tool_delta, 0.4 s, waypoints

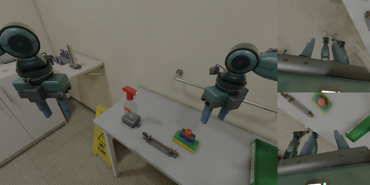R 250 332 305, 1 100 0, 97 0 26, 58. L -241 284 280, 1 100 -1, 100 -1 1, 50. Base. Head 0 37. Camera 1404, 0 60 80, 100 0 0

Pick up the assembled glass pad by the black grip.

R563514588499501449500 L500500500 B500500500 E501500
